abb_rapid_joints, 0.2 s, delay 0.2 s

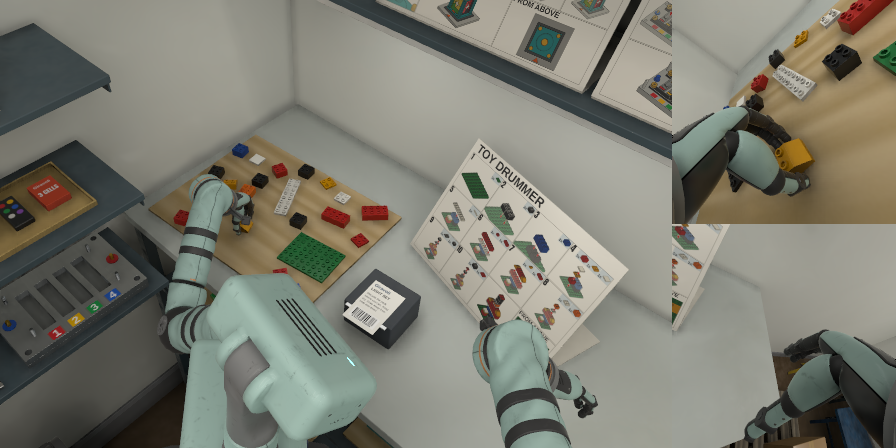R joints 127 30 -86 95 -126 97 -116, 461 86 271, 0 0 -100, 100 0 0, 81, tips 13 -10 103, 18 89 104, 3 90 105. L joints -29 23 87 99 74 -96 23, -34 721 22, 1 -1 -100, -36 -93 0, 41, tips 12 -13 105, 18 -66 105, 3 -65 105. Torso joints 245. Base. Camera 116 -346 1140, 5 68 -73, 100 -6 1
T_ROB_R: MoveAbsJ [126.9,29.6,-85.9,94.7,-125.6,96.8,-115.6], vmax, fine, tool0;
T_ROB_R: g_MoveTo 80.6;
T_ROB_R: Set_thumb [12.6,-10.3,103.3];
T_ROB_R: Set_index [17.8,89.0,104.3];
T_ROB_R: Set_middle [3.4,89.6,105.3];
T_ROB_L: MoveAbsJ [-28.9,23.0,87.0,98.9,74.4,-96.0,23.1], vmax, fine, tool0;
T_ROB_L: g_MoveTo 40.8;
T_ROB_L: Set_thumb [12.5,-12.6,104.6];
T_ROB_L: Set_index [17.8,-66.5,105.4];
T_ROB_L: Set_middle [3.0,-65.5,105.1];
Set_torso [244.9];
Set_base [0.0,0.0,0.0];

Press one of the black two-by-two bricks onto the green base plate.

T_ROB_R: MoveAbsJ [126.8,29.6,-85.9,94.8,-125.7,96.8,-115.6], vmax, fine, tool0;
T_ROB_L: MoveAbsJ [-31.8,24.2,88.7,103.6,79.7,-102.0,29.2], vmax, fine, tool0;
T_ROB_L: g_MoveTo 42.0;
T_ROB_L: Set_thumb [12.5,-11.6,104.6];
T_ROB_L: Set_middle [3.0,-66.5,105.1];
